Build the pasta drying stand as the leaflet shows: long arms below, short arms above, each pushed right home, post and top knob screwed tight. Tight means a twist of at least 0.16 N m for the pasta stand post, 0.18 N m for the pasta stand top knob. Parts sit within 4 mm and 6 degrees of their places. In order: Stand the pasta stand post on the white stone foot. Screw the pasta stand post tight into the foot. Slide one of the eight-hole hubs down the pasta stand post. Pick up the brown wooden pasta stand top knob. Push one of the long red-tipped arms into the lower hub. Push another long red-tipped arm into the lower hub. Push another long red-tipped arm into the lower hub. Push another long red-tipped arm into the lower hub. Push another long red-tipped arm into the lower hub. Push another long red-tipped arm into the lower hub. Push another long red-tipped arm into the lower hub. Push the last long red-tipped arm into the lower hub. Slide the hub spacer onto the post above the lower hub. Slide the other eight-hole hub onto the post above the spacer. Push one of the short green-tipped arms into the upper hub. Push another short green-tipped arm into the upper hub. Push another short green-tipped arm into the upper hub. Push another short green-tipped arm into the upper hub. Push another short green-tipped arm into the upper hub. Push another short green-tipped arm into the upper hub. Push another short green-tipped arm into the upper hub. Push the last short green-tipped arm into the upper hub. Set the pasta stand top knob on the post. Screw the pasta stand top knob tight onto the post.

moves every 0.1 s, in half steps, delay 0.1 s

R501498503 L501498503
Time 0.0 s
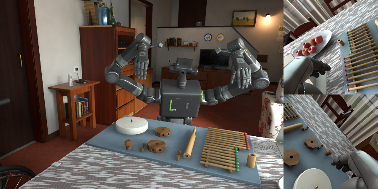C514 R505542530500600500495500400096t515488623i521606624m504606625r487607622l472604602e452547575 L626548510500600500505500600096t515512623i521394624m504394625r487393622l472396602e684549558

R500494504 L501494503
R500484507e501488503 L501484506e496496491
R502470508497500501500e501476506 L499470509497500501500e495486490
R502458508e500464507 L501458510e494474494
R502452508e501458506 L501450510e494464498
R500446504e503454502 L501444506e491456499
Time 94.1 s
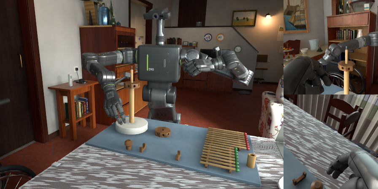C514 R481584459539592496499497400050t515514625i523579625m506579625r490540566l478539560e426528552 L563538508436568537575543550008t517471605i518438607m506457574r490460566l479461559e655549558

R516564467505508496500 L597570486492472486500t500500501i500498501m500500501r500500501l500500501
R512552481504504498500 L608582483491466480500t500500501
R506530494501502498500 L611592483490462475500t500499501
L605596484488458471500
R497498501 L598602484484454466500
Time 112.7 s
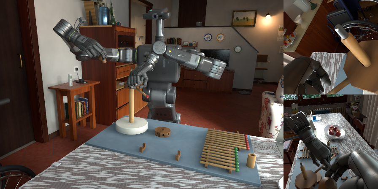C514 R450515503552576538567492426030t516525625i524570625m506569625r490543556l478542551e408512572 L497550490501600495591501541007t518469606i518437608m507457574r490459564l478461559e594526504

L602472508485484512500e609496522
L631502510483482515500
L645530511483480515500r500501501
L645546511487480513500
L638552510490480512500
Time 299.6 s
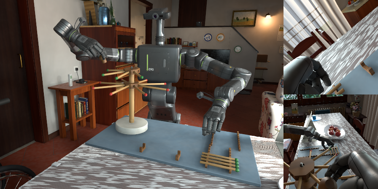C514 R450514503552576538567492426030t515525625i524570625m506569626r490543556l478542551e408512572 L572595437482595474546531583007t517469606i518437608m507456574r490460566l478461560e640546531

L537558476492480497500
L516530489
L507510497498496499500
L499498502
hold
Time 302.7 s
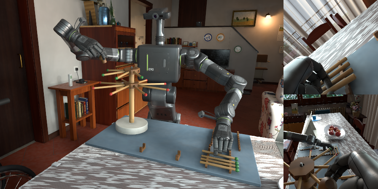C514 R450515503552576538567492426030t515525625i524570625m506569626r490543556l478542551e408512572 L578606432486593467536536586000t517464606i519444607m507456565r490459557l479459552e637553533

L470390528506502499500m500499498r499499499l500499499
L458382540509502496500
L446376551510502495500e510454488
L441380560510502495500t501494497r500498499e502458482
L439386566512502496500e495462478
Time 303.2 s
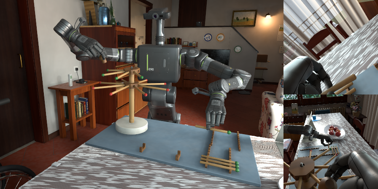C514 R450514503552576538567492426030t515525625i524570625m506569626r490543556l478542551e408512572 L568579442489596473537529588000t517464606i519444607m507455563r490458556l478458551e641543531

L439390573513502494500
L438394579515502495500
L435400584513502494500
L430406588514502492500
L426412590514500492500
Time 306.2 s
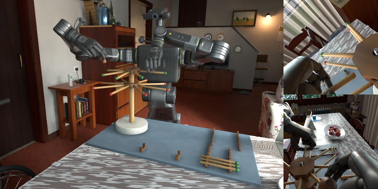C514 R450515503552576538567492426030t515525625i524570625m506569626r490543556l478542551e408512572 L512535499504600498538501592000t518464606i519444607m507455563r490457556l479460552e595506505

L488494504
L481498512e478484500
L474498514e477474502
L473498516e475474503
L474498514e471486501
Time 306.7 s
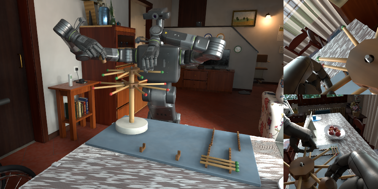C514 R450515503552576538567492426030t515525625i524570625m506569626r490543556l478542551e408512572 L506535501506600497538500592000t518464606i519444607m507455563r490457556l479460552e590502505

L476498511500502500500e474494500
L486498500500510500500
L492498490500522500500
L490498482501538503500
L486498477499548502500
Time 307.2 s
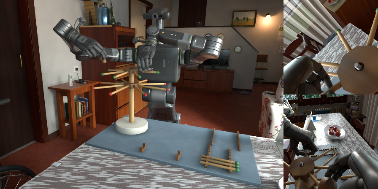C514 R450515503552576538567492426030t515525625i524570625m506569626r490543556l478542551e408512572 L502535500505600497554500584000t518463605i519444607m507455563r490457556l479460552e589503505

L482498477499554502500e518538495
L479498477500556500500e510536495
L479500482500552500500
L479498484499548502500
L481498488499540502500
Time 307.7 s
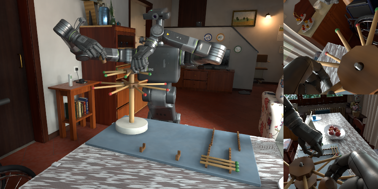C514 R450515503552576538567492426030t515525625i524570625m506569626r490543556l478542551e408512572 L497535495504600495582500557000t518463605i519444607m507455563r490457556l479460552e591510504

L484498492499534502500
L489500495500526500500
L492500497500520500500
L496502500
hold
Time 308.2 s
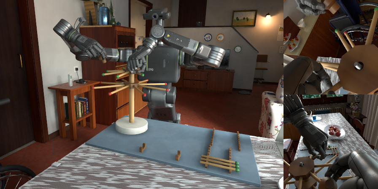C514 R450515503552576538567492426030t515525625i524570625m506569626r490543556l478542551e408512572 L494535493503600494592500538000t518463605i519444607m507455563r490457556l479460552e590512504

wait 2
Lt501496498i501504498l500501501
Lt500499499i500501499l500500501
Lt500501500i500499500l500499500
Lt500501500l500499500
L503498502t500502501i500498500
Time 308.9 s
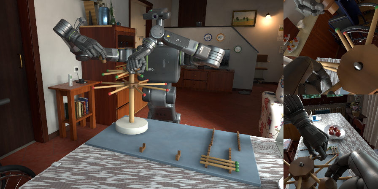C514 R450515503552576538567492426030t515525625i524570625m506569626r490543556l478542551e408512572 L494535493503600494592500539000t518465605i519443608m507455563r490457556l478460553e590512504

Lt500503501i499498500
Lt500504501i499496500
Lt500503500i499496500m500501503r500502502l501500502
Lm500501507r500503504l501501504
Li500498500m500502507r500502507
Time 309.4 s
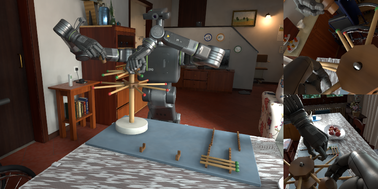C514 R450515503552576538567492426030t515525625i524570625m506569626r490543556l478542551e408512572 L494535493503600494592500539007t518469606i518438608m507456565r490458557l478460554e590512504

Li500499500m499500506l500500503
Lm499500504r500501503l500500503
L503494502m500499503r500500502l500500502
L503476502r500500502
L507456497501502503500r500500502l501500501
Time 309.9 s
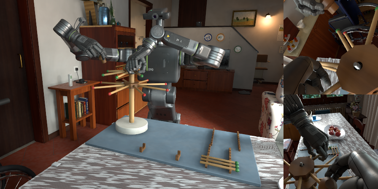C514 R450515503552576538567492426030t515525625i524570625m506569626r490543556l478542551e408512572 L494535493503600494592500539008t518469606i518437608m506457573r490460564l478461559e590512504

L530448479500504507500m500500501r500500502
L559454455500504512500
L589478431501504517500e588524511
L605506420500504522500e602544518
L610536416499502523500e607562525
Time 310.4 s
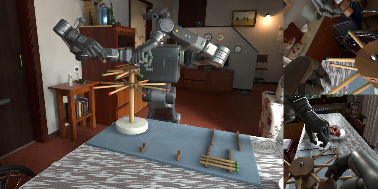C514 R450514503552576538567492426030t515525625i524570625m506569626r490543556l478542551e408512572 L508527481492599495593510536008t518469606i518437608m506457574r490460566l479461559e604514506

L605554420500498522500e600568533
L598572427500494522500e591566539
L591582435502490520500
L585592440501484517500
L581598443500478514500
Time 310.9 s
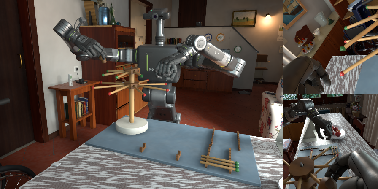C514 R450514503552576538567492426030t515525625i524570625m506569626r490543556l478542551e408512572 L529542465476597494589524540008t518469606i518437608m506457574r490460566l479461559e626530515

L579602446500470512500
L577604447499466509500
L577602447497462505500
L575600446496460502500
L575596446496458500500
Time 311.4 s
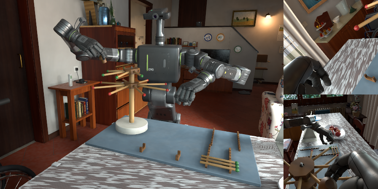C514 R450514503552576538567492426030t515525625i524570625m506569626r490543556l478542551e408512572 L548567451471595486573532561008t518469606i518437608m506457574r490460566l479461559e637540525

L577594442497458498500
L579590439495458497500
L579590436493458496500e495528508
L576590437492458495500
L571586441492464495500
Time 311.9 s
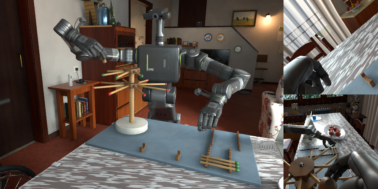C514 R450514503552576538567492426030t515525625i524570625m506569626r490543556l478542551e408512572 L567590435479594474548533581008t518469606i518437608m506457574r490460566l479461559e637546529

L551576457493474496500
L532562473495486497500
L512534489
L504512498498498499500
hold
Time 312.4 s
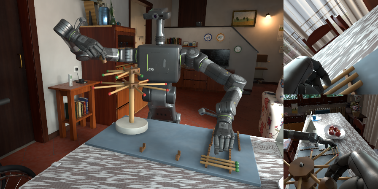C514 R450515503552576538567492426030t515525625i524570625m506569626r490543556l478542551e408512572 L577606427486594468536535586008t518469606i518437608m506457574r490460566l479461559e633553529

hold
hold
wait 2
L497496501
hold
hold
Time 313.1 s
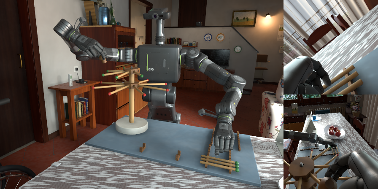C514 R450515503552576538567492426030t515525625i524570625m506569626r490543556l478542551e408512572 L577606427487594468536535587008t518469606i518437608m506457574r490460566l479461559e633553529

hold
L499512502t500498500i500502500
L499526502t500498499i500502499
L498534503t500499500i500502500
L501528503t500499500i500502500
L501514503i500500501
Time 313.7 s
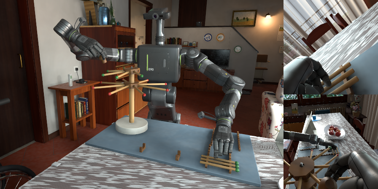C514 R450515503552576538567492426030t515525625i524570625m506569626r490543556l478542551e408512572 L576611427487594468536535587005t518468606i518439607m506457574r490460566l479461559e631556529

hold
hold
hold
Lt500496500i501505500
hold
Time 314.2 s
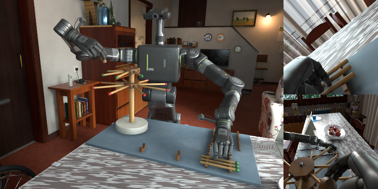C514 R450514503552576538567492426030t515525625i524570625m506569626r490543556l478542551e408512572 L577612427486594467536535586004t518467606i518439608m506457574r490460566l479461559e631556529

Li500505500
Lt500502500i500500499
Lt500499498i500502498m500500499r500500499l500500499
Lt500497497i501504497m500500497r500500497l500500497
Lt501495498i501505498l501500497
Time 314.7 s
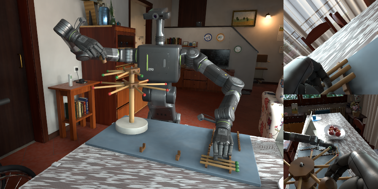C514 R450515503552576538567492426030t515525625i524570625m506569626r490543556l478542551e408512572 L576612427486594467536535587000t518465605i519443607m506456574r490460565l479461559e631556529

Li501505498m500500497r500500497
Lt501495499m500500497r500500497l501499497
Lt500495498m500500497
L500486500m500500497r500500497l500500498
L500466500m500500497r500499497l500500498
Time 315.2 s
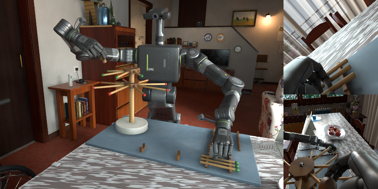C514 R450514503552576538567492426030t515525625i524570625m506569626r490543556l478542551e408512572 L577612427486594468536535587000t518464606i519444607m507456569r490460561l479460554e631556529

L496434507501502498500
L488406519504504498500i501505498m500500497r500499498l500499498
L477386533507508497500
L466376547509510496500m500499498r499499498e528442497
L455376559510512495500e524444496
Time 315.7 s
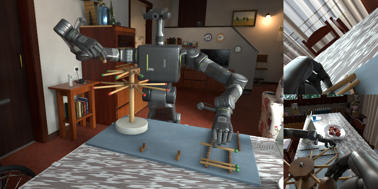C514 R450514503552576538567492426030t515525625i524570625m506569626r490543556l478542551e408512572 L574593431487595471539532586000t518464605i519444607m507456564r490459557l479460552e637547529

L448380567510512495500t501495498m500499498l500499499e514450492
L444386573513512494500
L439388577514512492500r500498499
L434394581514510492500
L429400585513508491500
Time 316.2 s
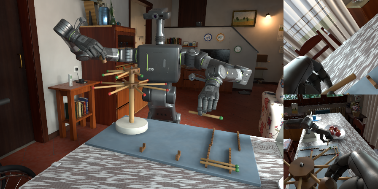C514 R450514503552576538567492426030t515525625i524570625m506569626r490543556l478542551e408512572 L561566448490598481548522585000t518464606i519444607m507455562r490457556l478458551e638536526

L424408589513506491500
L422414590511502490500
L418418592511498490500e434458446
L415422593511494490500
L410426597511492490500
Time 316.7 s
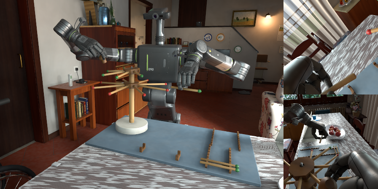C514 R450515503552576538567492426030t515525625i524570625m506569626r490543556l478542551e408512572 L543545469497599490551510585000t518464606i519444607m507455562r490457556l478458551e625528515

L409430599509488489500
L407442597508486491500e386430456
L403454597505486492500e392396472
L414478583504486493500e410394488
L434504562503490495500e429430495
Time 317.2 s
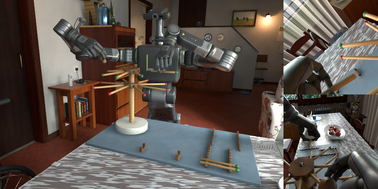C514 R450515503552576538567492426030t515525625i524570625m506569626r490543556l478542551e408512572 L518531494506600496541501591000t518464606i519444607m507455562r490457556l478458551e600508505

L461520535e457480496
Le481502497
L499504502
hold
hold
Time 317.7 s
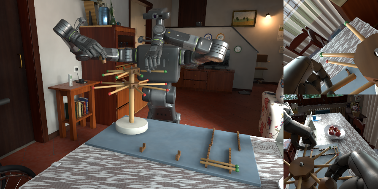C514 R450515503552576538567492426030t515525625i524570625m506569626r490543556l478542551e408512572 L513534498507600498539500592000t518464606i519444607m507455562r490457556l478458551e594506505

hold
hold
L503498502
hold
L505498503
hold
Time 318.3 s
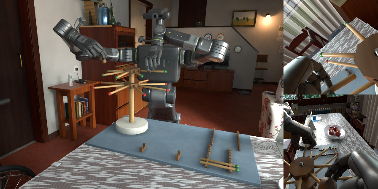C514 R450515503552576538567492426030t515525625i524570625m506569626r490543556l478542551e408512572 L513534499506600498539500592000t518464606i519444607m507455562r490457556l478458551e594506505

hold
hold
Lt501494497i500505498l501501501
hold
hold
Ll501501501
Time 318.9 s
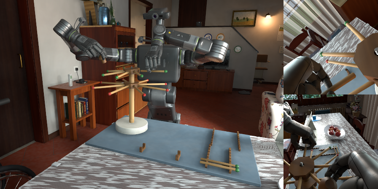C514 R450515503552576538567492426030t515525625i524570625m506569626r490543556l478542551e408512572 L513534499506600498539500592000t518464606i519444608m507455562r490457556l479459552e594506505

hold
Ll501501501
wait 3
L491498506499498502500e490490501
L481498512e483482501
Rt502512498m499494498 L471498515e476470501
L469500516e470478502
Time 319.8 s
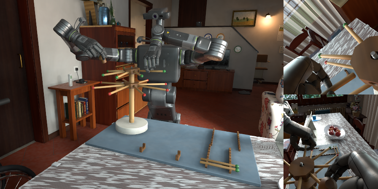C514 R450515503552576538567492426030t515525625i524570625m506569625r490543556l478542551e408512572 L509534500506600497539500592000t518464606i519444608m507455562r490457556l479460552e592503505

L469500516e467488500
L473500513e469496500
L483500504500510500500
L492498490499524502500
L493498481499538502500
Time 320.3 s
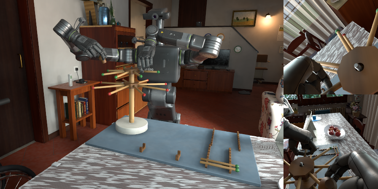C514 R450515503552576538567492426030t516525625i524570625m505569625r490543556l478542551e408512572 L503534501506600497545500589000t518463605i519444608m507455562r490457556l479460552e588501505

Rt500512497 L486498477500548500500
L482498477500552500500
L479498477502554501500e515534495
L479498482501552503500e508534495
L479498484499548502500
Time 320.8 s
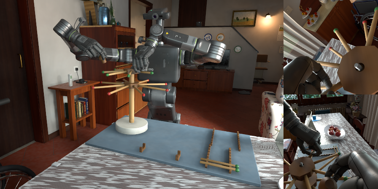C514 R450514503552576538567492426030t516525625i524570625m505569625r490543556l478542551e408512572 L498534496504600496578500563000t518463605i519444608m507455562r490457556l479460552e591508504

L481498488499542502500
L485496493499534502500
L489500495500526500500
L492504497499518502500
L497504498499510502500
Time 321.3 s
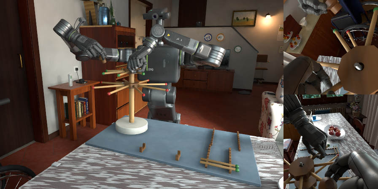C514 R450515503552576538567492426030t516525625i524570625m505569625r490543556l478542551e408512572 L494535493502600494592500540000t518463605i519444608m507455562r490457556l479460552e590512504

L502504501
hold
L503500502500500500500
hold
Rt499512497
hold
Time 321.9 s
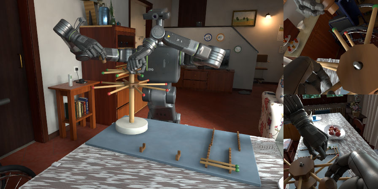C514 R450515503552576538567492426030t516525625i524570625m505569625r490543556l478542551e408512572 L494535493502600494592501538000t518463605i519444608m507455562r490457556l479460552e590513504

Lt500497499i500503499l500500501
Lt500500501i500501500l500500501
Lt500501500i500499500l501500500
Lt500502500i500498500l501500500
Lt500502499i500497499
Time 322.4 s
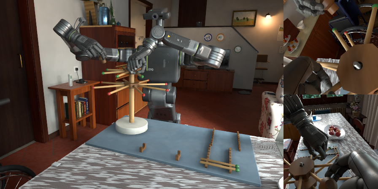C514 R450515503552576538567492426030t514525625i524569625m505569625r490543556l478542551e408512572 L494535493502600494592501538001t518465606i518442608m507455562r490457556l479460552e590513504

Lt500503501
Lt500504500i499497500
Lt500502500i499496500m500501505r500502503l500500502
Lt500501500m500502507r500501503l500499504
Lt500501501m500502508r500501505l500500504
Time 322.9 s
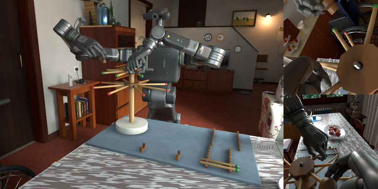C514 R450515503552576538567492426030t514525625i524569625m505569625r490543556l478542551e408512572 L494535493502600494592501538007t518468606i518438608m507456565r490458557l479461553e590513504

Lm500500506r500501503
Rt502512497 Lm500499505r500503504l500500502
L503486502r500502504l500500502
L503464502r500501504
L516448489501502503500r500500502
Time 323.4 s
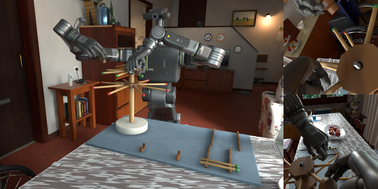C514 R450515503552576538567492426030t515525624i524570625m505569625r490543556l478542551e408512572 L494533493502600494592501538008t518469607i518436608m507456574r490460564l478460558e590511504

L541444465500502507500r500499502l501500501
L573462437500504514500
L596490419500504522500
L607524414501502524500e609558522
L607548414501500524500
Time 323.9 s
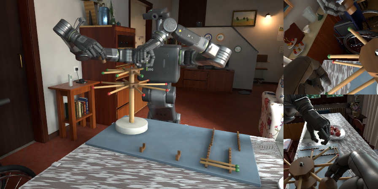C514 R450515503552576538567492426030t515525624i524570625m505569625r490543556l478542551e408512572 L508526481491599494593510536008t518469607i518436608m507456574r490460566l479460559e606517506

L600566421501496524500
L592580426500490522500
L589590431500484519500
L583594437502480515500
Rt500512497m501495498 L579602439501474513500e554544542
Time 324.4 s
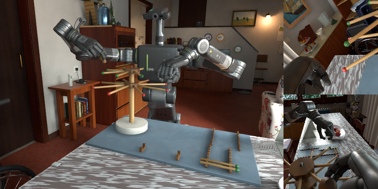C514 R450515503552576538567492426030t515525624i524570625m505569625r490543556l478542551e408512572 L532547460472596493585528544008t518469607i518436608m507456574r490460566l479460559e626532516

L574602443499470509500
L574604443498466506500
L573600442498464503500
L575600438497460501500
L576598437496458500500
